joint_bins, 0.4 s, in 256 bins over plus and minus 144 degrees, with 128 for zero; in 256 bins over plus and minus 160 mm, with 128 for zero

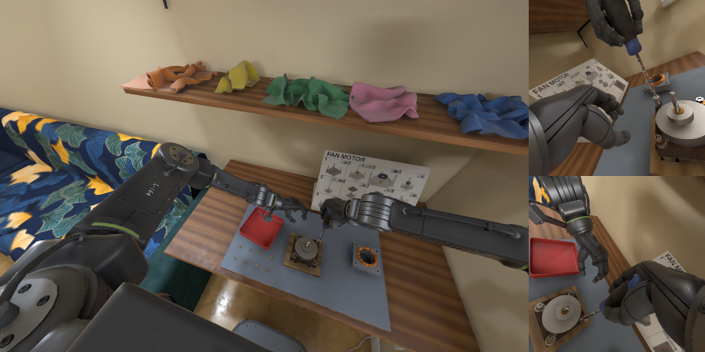R joints 86 42 -108 117 47 -50 65, 477 -65 248, -6 5 -100, 87 49 -2, 21, tips 12 19 104, 20 52 105, 6 53 105, -9 36 47, -18 35 43. L joints 79 28 -128 80 43 17 52, 520 20 141, -3 -42 -91, -52 78 -35, 26, tips 12 -20 104, 20 -59 106, 5 -58 105, -8 -34 55, -18 -33 50. Torso joints 841. Base. Camera 131 26 753, 66 23 -71, 33 -94 0

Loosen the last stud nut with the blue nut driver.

127 127 129 129 126 124 133 17 128 128 128 128 128 128 128 128 128 128 128 128 128 128 128 128 128 128 128 128 128 128 82 128 128 128 128 128 128 128 128 128 128 128 128 128 128 128 128 128 128 128
